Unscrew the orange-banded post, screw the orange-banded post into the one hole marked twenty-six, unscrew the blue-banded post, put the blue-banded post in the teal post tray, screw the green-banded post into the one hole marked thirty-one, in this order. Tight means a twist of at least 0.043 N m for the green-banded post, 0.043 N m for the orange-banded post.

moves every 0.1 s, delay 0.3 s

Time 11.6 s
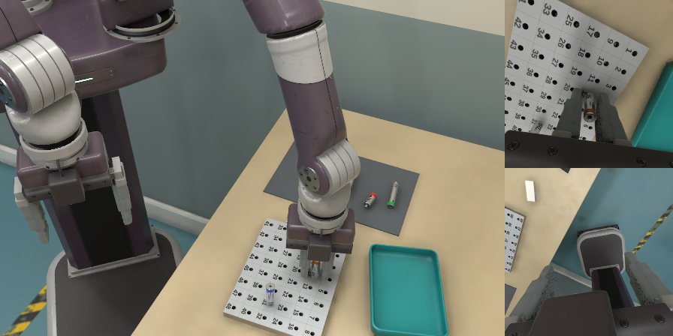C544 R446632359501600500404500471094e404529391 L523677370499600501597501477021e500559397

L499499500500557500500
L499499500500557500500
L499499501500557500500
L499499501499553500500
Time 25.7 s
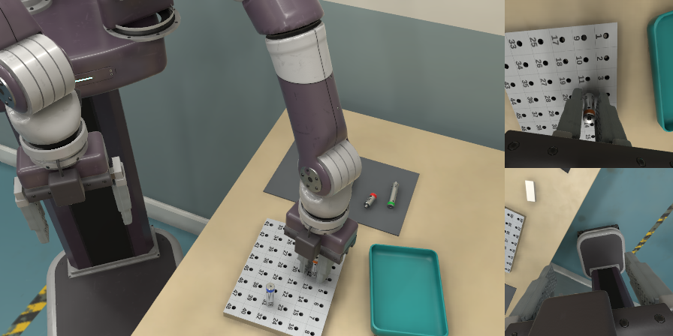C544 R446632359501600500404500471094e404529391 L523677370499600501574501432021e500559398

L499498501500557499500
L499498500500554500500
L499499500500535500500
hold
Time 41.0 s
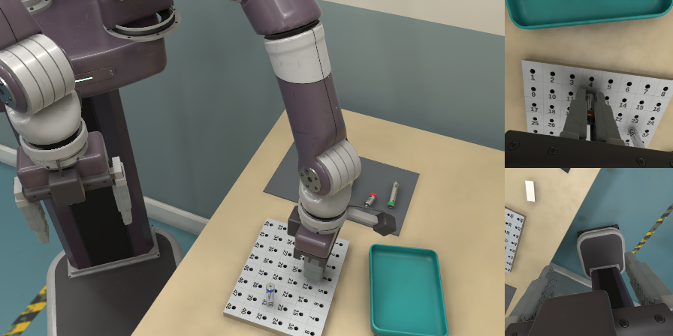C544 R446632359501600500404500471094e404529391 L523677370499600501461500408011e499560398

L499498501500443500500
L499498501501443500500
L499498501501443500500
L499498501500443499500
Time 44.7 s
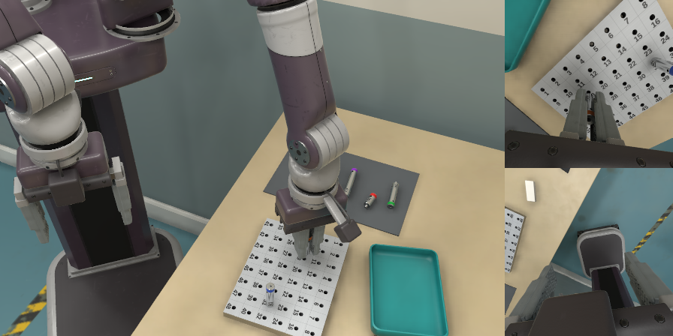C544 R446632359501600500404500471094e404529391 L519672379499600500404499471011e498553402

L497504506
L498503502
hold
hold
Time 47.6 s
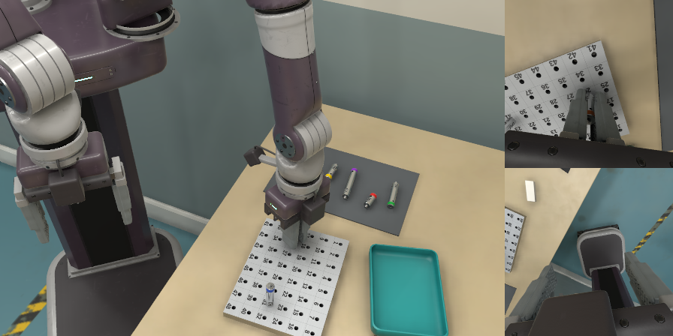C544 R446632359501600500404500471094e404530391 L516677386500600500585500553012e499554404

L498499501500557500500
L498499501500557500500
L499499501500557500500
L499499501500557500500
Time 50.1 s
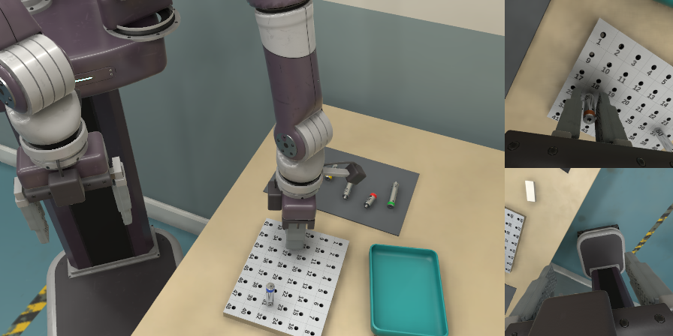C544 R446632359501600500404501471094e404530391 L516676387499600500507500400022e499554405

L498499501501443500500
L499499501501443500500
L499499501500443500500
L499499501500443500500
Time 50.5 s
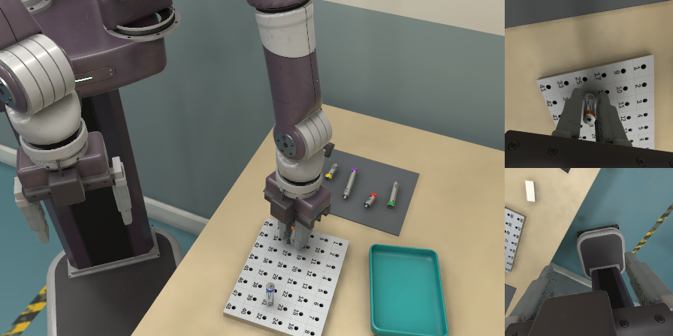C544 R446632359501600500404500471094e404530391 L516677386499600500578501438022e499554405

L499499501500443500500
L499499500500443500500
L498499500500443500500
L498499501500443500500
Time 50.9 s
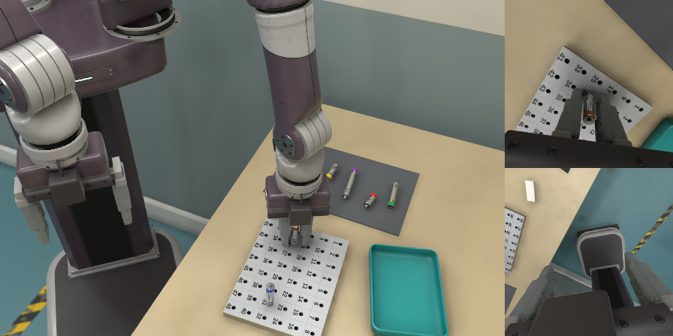C544 R446632359501600500404500471094e404530391 L516677386499600500599501516022e499554405

L499499501500443500500
L499498501500443500500
L499498501500443500500
L499499501500443500500
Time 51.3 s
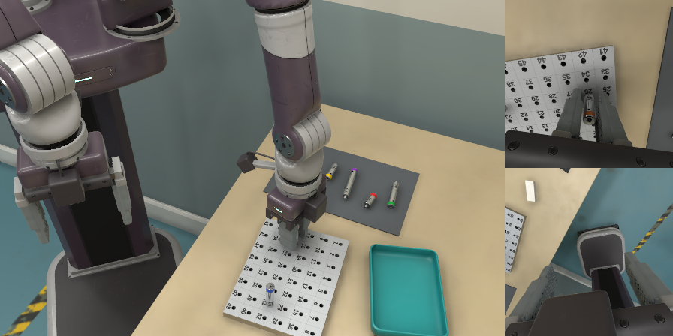C544 R446632359501600500404500471094e404530391 L516677386500600500556500583022e499554404

L499499500500443500500
Re500502500 L499499500500443500500e503499497
L499499500500443500500
L499499501500443500500
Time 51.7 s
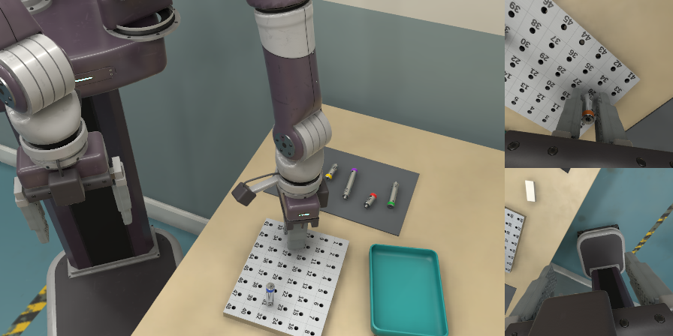C544 R446632359501600500404500471094e404530391 L516677387499600501476499597022e499554404

L499499501500443500500
L499499501500443499500
L499499500500443499500
L499499500500447500500
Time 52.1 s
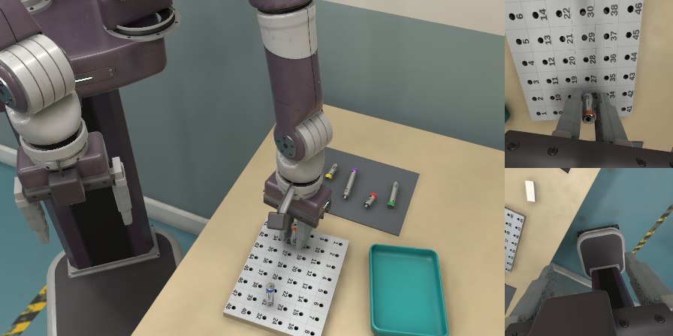C544 R446632359501600500404500471094e404530391 L516677387499600501412498548022e499553404

L499498500500466500500
L499499501500487500500
hold
L499499501500500499478
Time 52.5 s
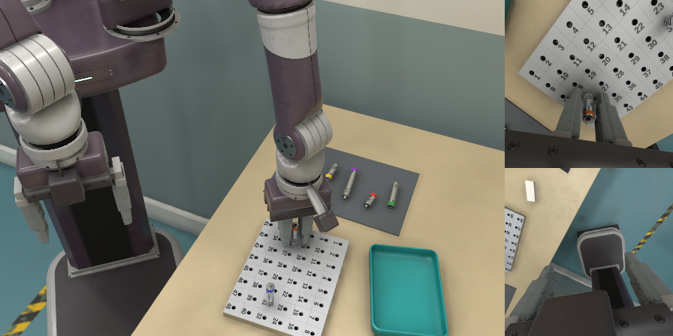C544 R446632359501600500404501471094e404530391 L516677386499600501404499473022e499553404

hold
hold
hold
L499499500500504500500
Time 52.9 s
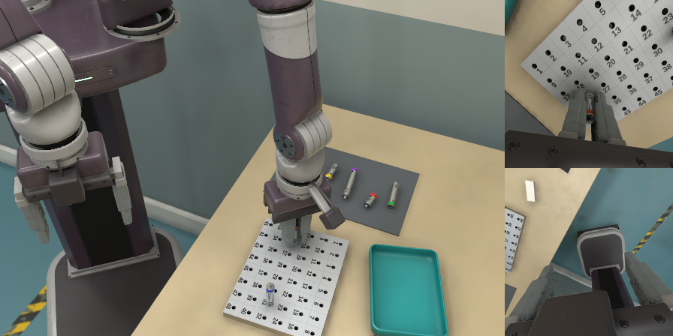C544 R446632359501600500404500471094e404530391 L516677387499600501405500468012e499553404

L499499500500523500500
L499499500499544500500
L499499500499555500500
L498499500500557500500
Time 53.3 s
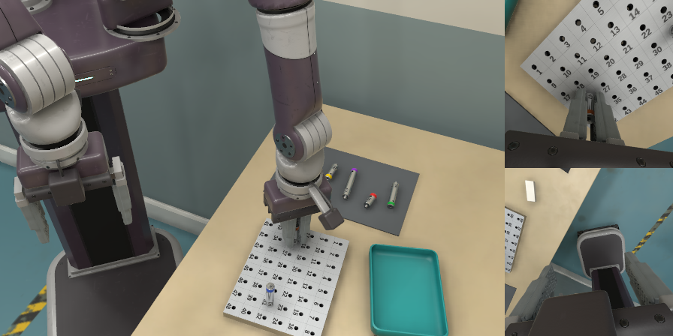C544 R446632359501600500404500471094e404530391 L516677387499600501404500474011e499553404

L498499500500557500500
L498499500499557500500
L498499500500557500500
L498499501500557500500
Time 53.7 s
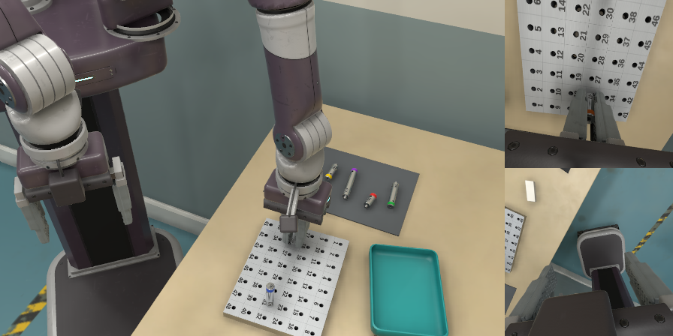C544 R446632359501600500404500471094e404530391 L516677387500600501413499549011e499553404

L498499501500557500500
L498499501500556500500
L498499501500557500500
L498499501500557500500
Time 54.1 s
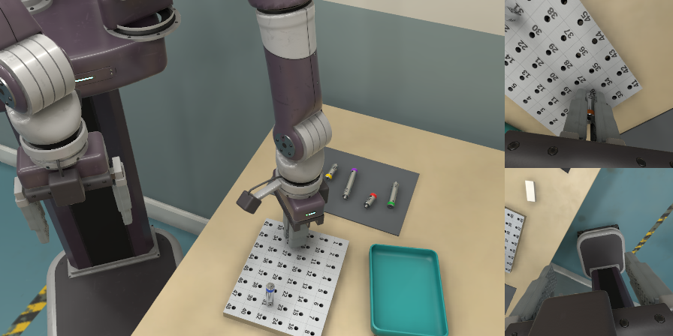C544 R446632359501600500404500471094e404530391 L516677386500600500478500597011e499553404

L498499501500557500500
L498499501500557500500
L498499501500557500500
L498499502500557500500
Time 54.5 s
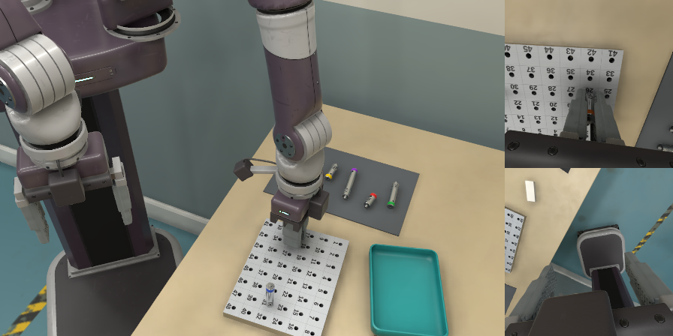C544 R446632359501600500404500471094e404530391 L516677386500600500556500583011e499553404

L498499502500557500500
L498499502500557500500
L498499502500557500500
L499499502500557500500
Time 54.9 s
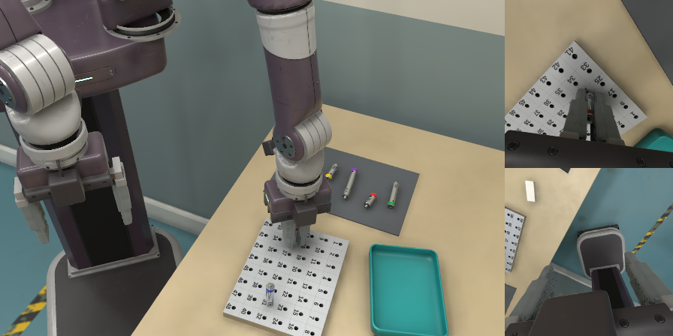C544 R446632359501600500404501471094e404530391 L516677386499600500599501514011e499553404

L499499502500557500500
L499499502500557500500
L499499501500557500500
L499499501500557500500
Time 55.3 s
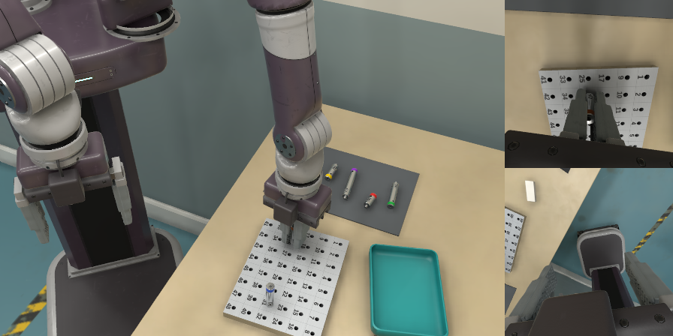C544 R446632359501600500404501471094e404530391 L516677386499600500577501437011e499553404

L499499501500557500500
L499499501500553500500
L499499501500534500500
L499499501500513500500
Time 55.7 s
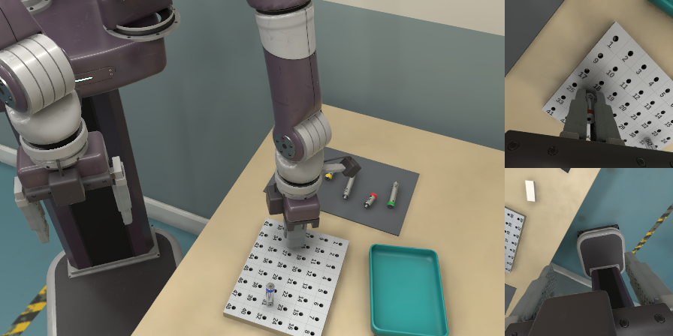C544 R446632359501600500404500471094e404530391 L516677386499600501506501400011e499554404

hold
hold
L499499501500500500510
hold
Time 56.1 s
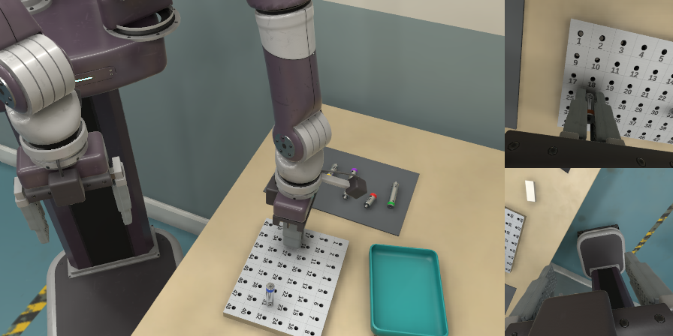C544 R446632359501600500404500471094e404530391 L516677386499600501466500406011e499554404

hold
hold
L499499500500496500500
L499499500500477500500
L499499500500456500500
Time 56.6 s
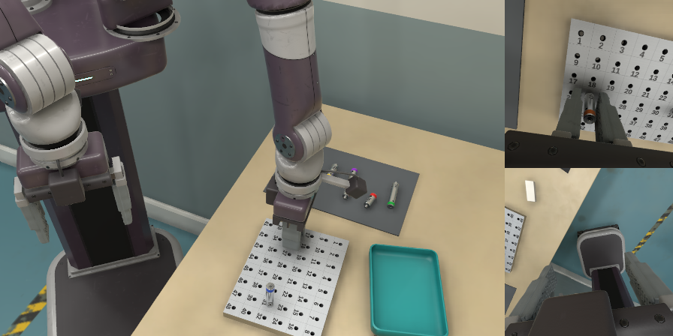C544 R446632359501600500404500471094e404530391 L516677387499600501466500406021e499554404

L499498501500445500500
L499498501500443500500
L499499501500443500500
L499499500500443500500
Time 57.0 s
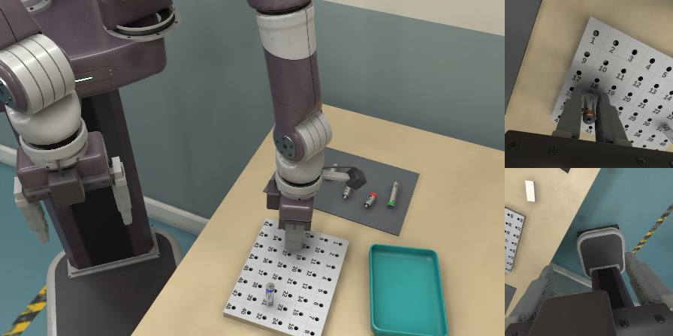C544 R446632359501600500404500471094e404530391 L516677386499600501497501400021e499554404

L499499500500443500500
L499499501500443500500
L499499501501443500500
L499498501501443500500
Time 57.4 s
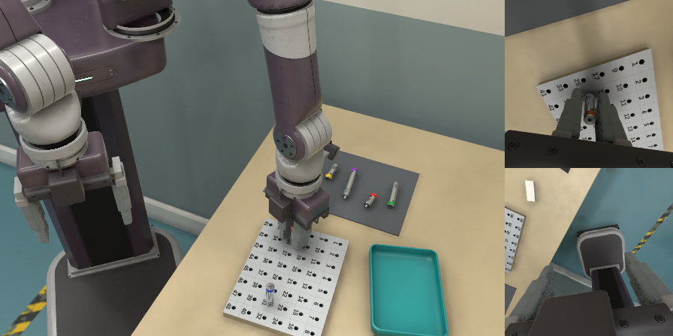C544 R446632359501600500404500471094e404530391 L516677386499600500572501430021e499554404

L499498500500443500500
L499499500500443500500
L499499501500443500500
L499499501500443500500
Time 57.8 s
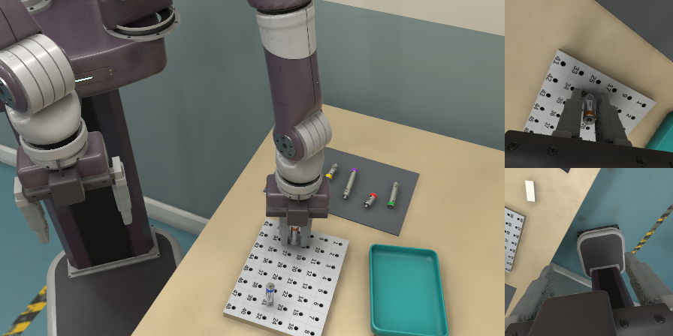C544 R446632359501600500404500471094e404530391 L516677387499600501600501505021e499553404

L499499501500443500500
L499499500500443500500
L499498500500443500500
L499498500500443500500
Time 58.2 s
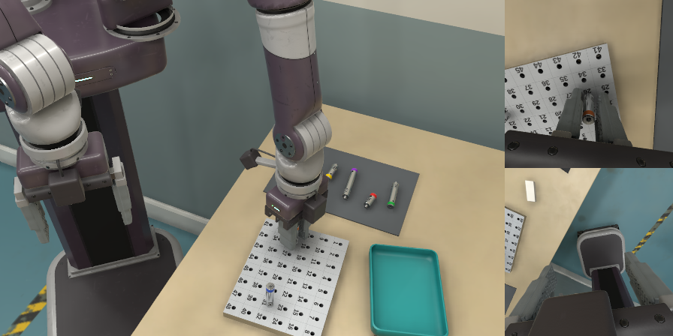C544 R446632359501600500404500471094e404530391 L516677387499600501564500577021e499553404

L499499501500443500500
L499499501500443500500
L499499501500443500500
L499499501500443500500
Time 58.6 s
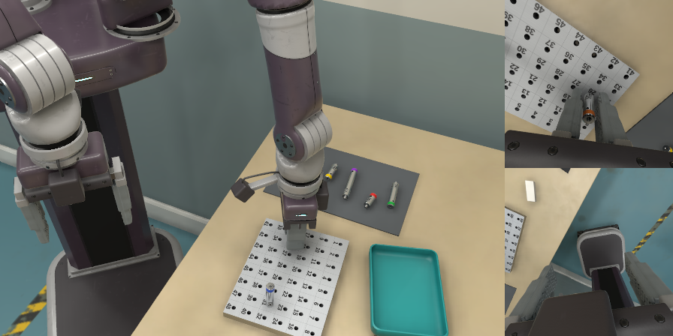C544 R446632359501600500404500471094e404530391 L516676386499600501486499599021e499553404

L498499501500443500500
L498499500500443499500
L499498500500443499500
L499498500500447500500
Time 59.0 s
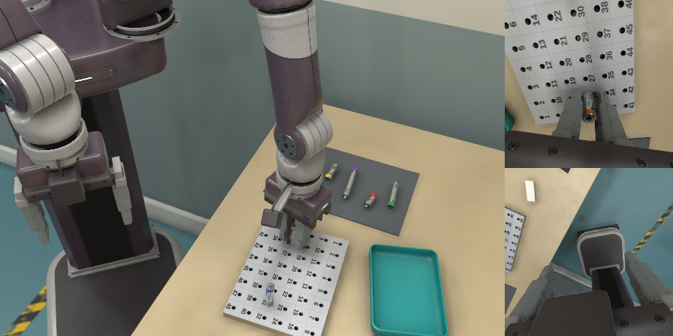C544 R446632359501600500404500471094e404530391 L516677387499600500418499557021e499553404

L499499501500466500500
L499499501500487500500
hold
L499499500500500500478
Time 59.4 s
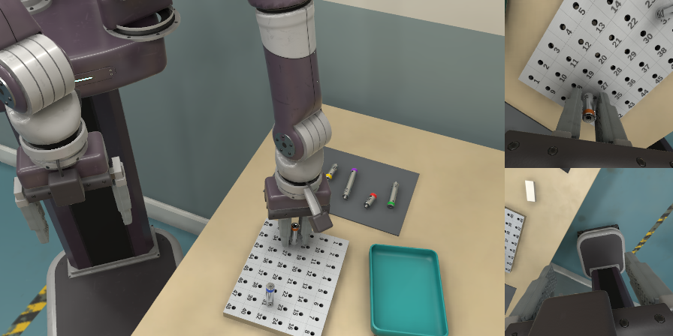C544 R446632359501600500404501471094e404530391 L516676386499600500402499480021e499553404

hold
hold
hold
L499499501500504500500
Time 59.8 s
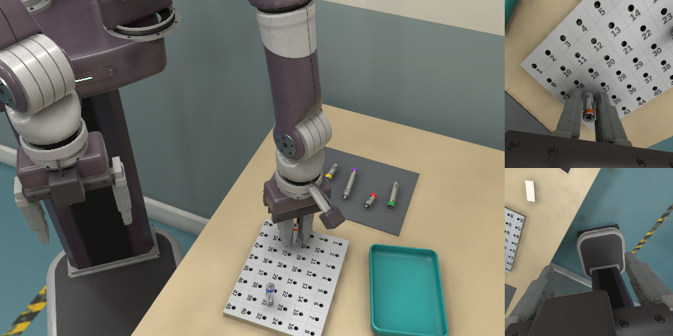C544 R446632359501600500404500471094e404530391 L516676386499600500405499468013e499553404

L499499501500523500500
L499499501500544500500
L499499501500555500500
L499499501499557500500
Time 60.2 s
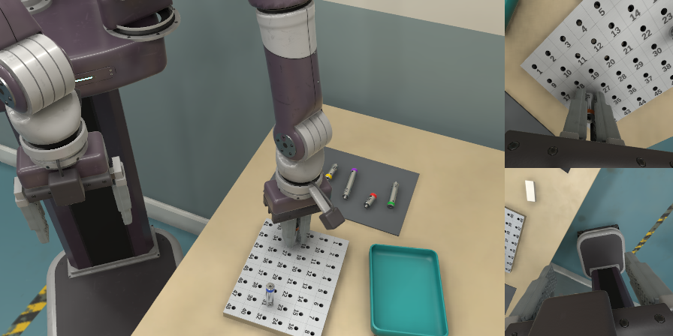C544 R446632359501600500404500471094e404530391 L516676386499600501405499470011e499553404

L499499500499557500500
L498499501500557500500
L498499501500557500500
L498499501500557500500
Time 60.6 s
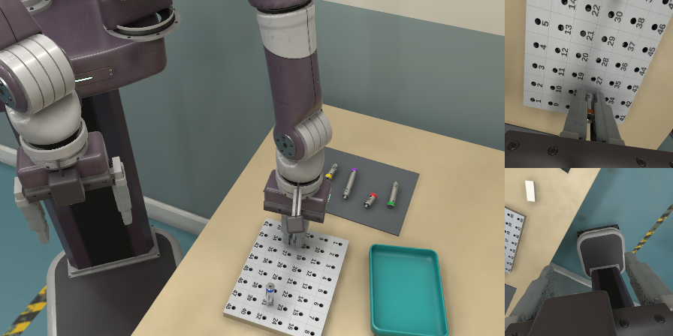C544 R446632359501600500404500471094e404530391 L516676386499600500408499540011e499553404

L498499501500557500500
L498499501500557500500
L498499501500557500500
L498499501500557500500
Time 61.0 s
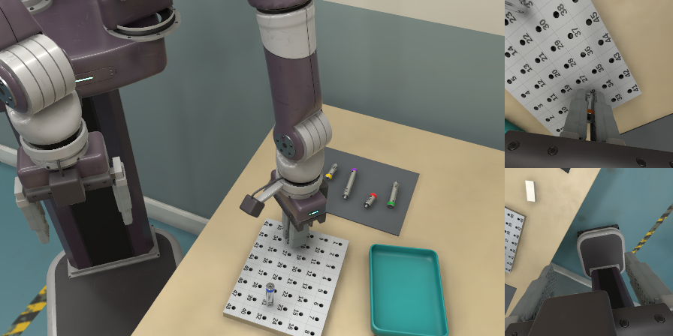C544 R446632359501600500404500471094e404530391 L516677386500600501467499595011e499553404

L498499501500557500500
L498499501500557500500
L498499501500557500500
L498499501500557500500
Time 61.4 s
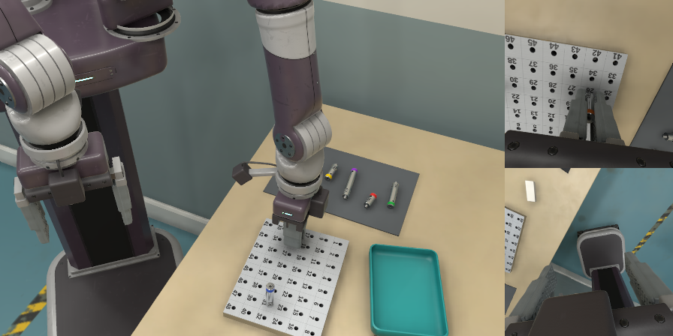C544 R446632359501600500404500471094e404530391 L516677386500600500548500588011e499553404

L498499501500557500500
L499499502500557500500
L499499502500557500500
L499499502500557500500
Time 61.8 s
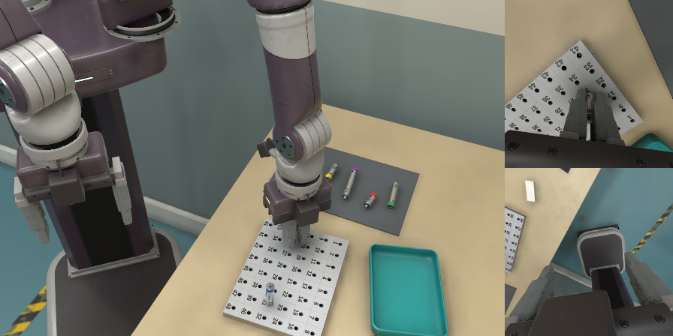C544 R446632359501600500404500471094e404530391 L516677386500600500597500525011e499553404

L499499501500557500500
L499499501500557500500
L499499501500557500500
L499499501500557500500
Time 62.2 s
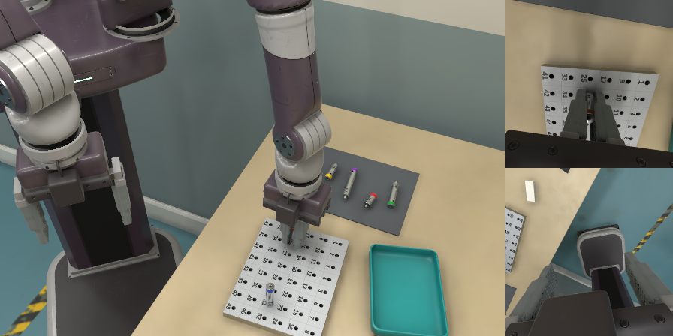C544 R446632358501600500404501471094e404530391 L516677386499600500584501445011e499553404

L499499501500557500500
L499499501500553500500
L499499501500534500500
L499499501500513500500
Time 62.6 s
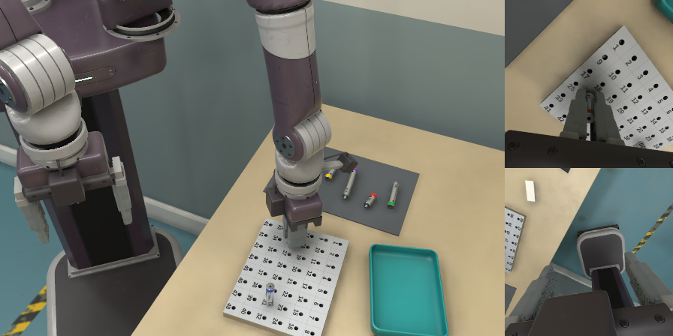C544 R446632359501600500404500471094e404530391 L516677386499600500516501401011e499554404

hold
L499499501500500500500
hold
L499499501500500500510
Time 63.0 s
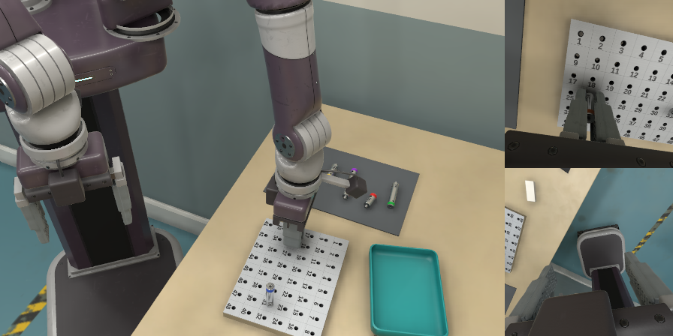C544 R446632359501600500404500471094e404530391 L516677386499600500466500406011e499554404

hold
L499499501500496500500
L499499500500477500500
L499499500500456500500
L499499500500445500500
